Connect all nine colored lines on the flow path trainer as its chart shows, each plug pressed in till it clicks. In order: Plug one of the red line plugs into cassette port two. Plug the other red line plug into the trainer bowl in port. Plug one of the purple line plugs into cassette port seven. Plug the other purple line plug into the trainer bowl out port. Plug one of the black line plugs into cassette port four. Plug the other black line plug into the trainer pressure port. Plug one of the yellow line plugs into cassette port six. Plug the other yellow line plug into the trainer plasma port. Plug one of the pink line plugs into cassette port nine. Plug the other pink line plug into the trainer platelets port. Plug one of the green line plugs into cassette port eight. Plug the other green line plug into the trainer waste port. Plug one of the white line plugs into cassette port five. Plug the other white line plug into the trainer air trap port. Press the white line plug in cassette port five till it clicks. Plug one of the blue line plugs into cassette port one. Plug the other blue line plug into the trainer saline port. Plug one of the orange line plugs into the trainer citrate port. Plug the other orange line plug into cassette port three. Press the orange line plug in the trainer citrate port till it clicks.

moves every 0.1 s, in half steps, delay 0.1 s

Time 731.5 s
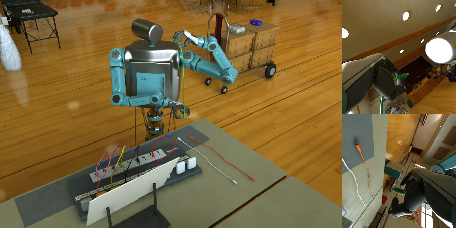C532 R524756646550543425583500555027t516518607i516576608m506544574e415749690 L506643671410544494544590503001t518466606i519445608m507455562e594704689

Rt500501500i500498500 L500500500
hold
R500500500t501504500i501495500m500500501
hold
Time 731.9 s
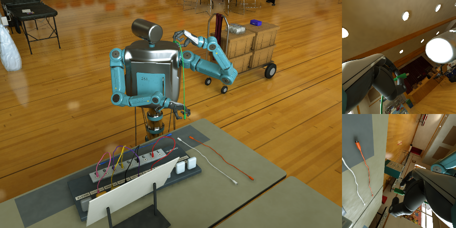C532 R525756644550543425583500555023t516520606i517573607m507544574e416748688 L506643671410544494544590503001t518466606i519445608m507455562e594704689

Ri500496501 Lt502486491i503513492
Rt500503500i500496501
Ri500495500
Rt500503500i501495500
